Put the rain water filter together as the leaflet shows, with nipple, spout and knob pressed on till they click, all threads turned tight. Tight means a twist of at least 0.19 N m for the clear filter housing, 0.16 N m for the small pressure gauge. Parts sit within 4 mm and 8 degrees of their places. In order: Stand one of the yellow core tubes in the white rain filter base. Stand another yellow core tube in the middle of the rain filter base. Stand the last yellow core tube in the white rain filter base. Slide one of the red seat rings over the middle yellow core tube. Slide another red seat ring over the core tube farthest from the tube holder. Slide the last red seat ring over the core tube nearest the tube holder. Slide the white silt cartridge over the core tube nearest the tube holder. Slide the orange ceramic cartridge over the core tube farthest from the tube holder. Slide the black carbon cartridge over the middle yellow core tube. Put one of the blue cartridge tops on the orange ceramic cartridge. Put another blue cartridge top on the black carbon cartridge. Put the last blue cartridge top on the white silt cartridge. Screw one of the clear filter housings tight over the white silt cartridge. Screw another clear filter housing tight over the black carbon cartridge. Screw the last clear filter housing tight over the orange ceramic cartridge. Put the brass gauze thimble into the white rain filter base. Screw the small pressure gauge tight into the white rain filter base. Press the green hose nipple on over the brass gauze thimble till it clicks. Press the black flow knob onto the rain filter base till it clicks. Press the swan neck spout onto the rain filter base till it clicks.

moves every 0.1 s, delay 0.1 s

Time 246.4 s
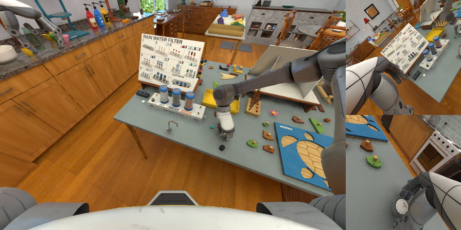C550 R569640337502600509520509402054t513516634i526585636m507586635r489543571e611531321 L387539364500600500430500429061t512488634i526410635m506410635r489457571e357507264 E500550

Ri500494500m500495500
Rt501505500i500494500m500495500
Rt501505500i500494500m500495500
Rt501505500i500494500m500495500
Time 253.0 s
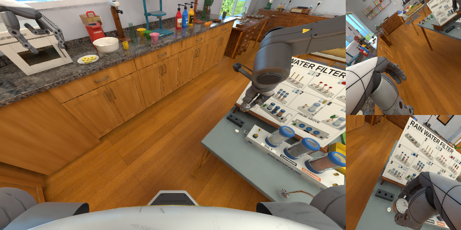C550 R579589340491600499586508550032t515526634i527574636m507575635r489547560e627496288 L387539365500600500430500429061t512488634i526410635m506410635r489457571e357507264 E500550

Rt502518496
B501501499
B502503497
B504505493
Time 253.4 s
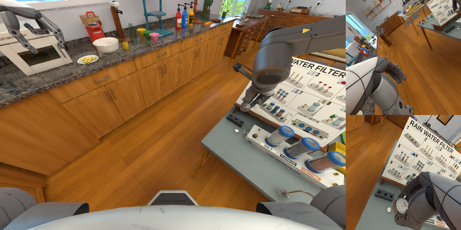C550 R579589340491600499586508550032t515526634i527574636m507575635r489547560e627496288 L387539365500600500430500429061t512488634i526410635m506410635r489457571e357507264 E500550

B507508489
B510512485
B512515481
B514517477
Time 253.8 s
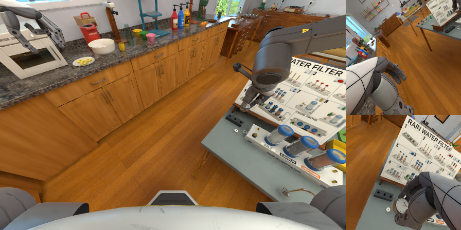C550 R579589340491600499586508550032t515526634i527574636m507575635r489547560e627496289 L387539365500600500430500429061t512488634i526410635m506410635r489457571e357507263 E500550

B517520473
B519523470
B521525466
B523528463
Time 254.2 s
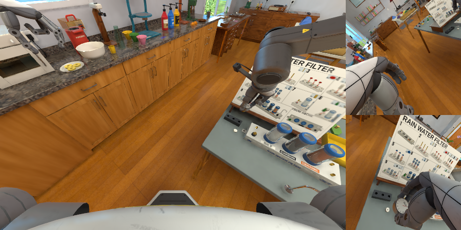C550 R579589340491600499586508550032t515526634i527574636m507575635r489547560e627496289 L387539365500600500430500429061t512488634i526410635m506410635r489457571e357507261 E500550

B526531459
B528533456
B531535453
B533537450
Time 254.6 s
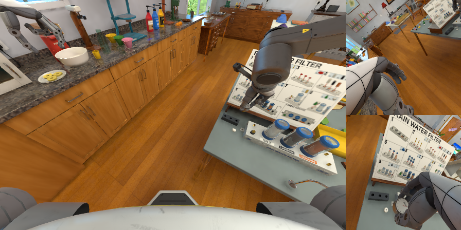C550 R579589340491600499586508550032t515526634i527574636m507575635r489547560e628496289 L387539365500600500430500429061t512488634i526410635m506410635r489457571e358507260 E500550

B534539447
B536541444
B538543441
B540545438
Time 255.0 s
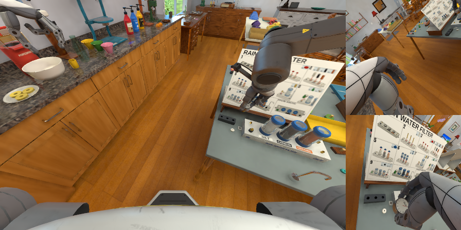C550 R579589340491600499586508550032t515526634i527574636m507575635r489547560e628496289 L387539365500600500430500429061t512488634i526410635m506410635r489457571e358507259 E500550

B541547436
B543549434
B545550432
B546551431
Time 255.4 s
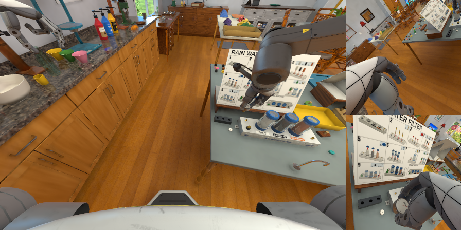C550 R579589340491600499586508550032t515526634i527574636m507575635r489547560e628496289 L387539365500600500430500429061t512488634i526410635m506410635r489457571e359507259 E500550

B547552429
B548553427
B549553426
B550554425
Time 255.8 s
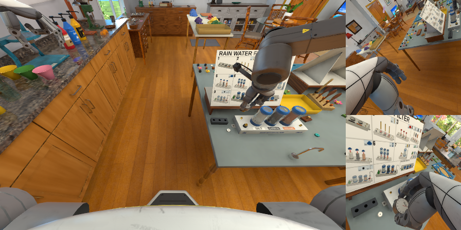C550 R579589340491600499586508550032t515526634i527574636m507575635r489547560e628496289 L387539365500600500430500429061t512488634i526410635m506410635r489457571e359507258 E500550

B551556423
B551556422
B551556422
B552557422
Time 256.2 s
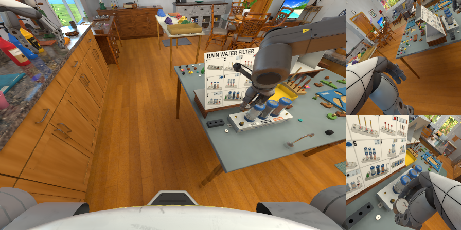C550 R579589340491600499586508550032t515526634i527574636m507575635r489547560e629496289 L387539365500600500430500429061t512488634i526410635m506410635r489457571e359507258 E500550

B552557422
B552557421
B552557421
B552556422
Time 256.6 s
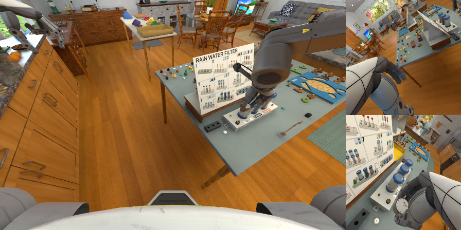C550 R579589340491600499586508550032t515526634i527574636m507575635r489547560e629496290 L387539365500600500430500429061t512488634i526410635m506410635r489457571e359507257 E500550

B551555423
B550555424
Rm499491497 B549555425
B549554426
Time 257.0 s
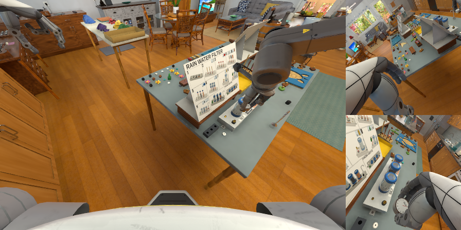C550 R580589340491600499586508550032t515526634i527574636m507575635r489547560e629496289 L387539365500600500430500429061t512488634i526410635m506410635r489457571e359507258 E500550

B548553427
B547552428
B546551430
B545550432
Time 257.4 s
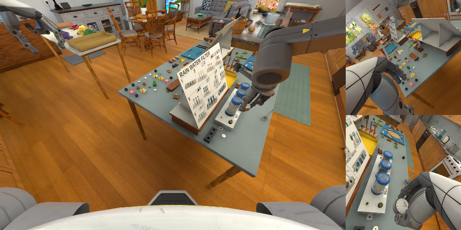C550 R580589340491600499586508550032t515526634i526574636m506575635r489547560e629496289 L387539365500600500430500429061t512488634i526410635m506410635r489457571e359507258 E500550

B543548435
B541546437
B539545439
B537543442
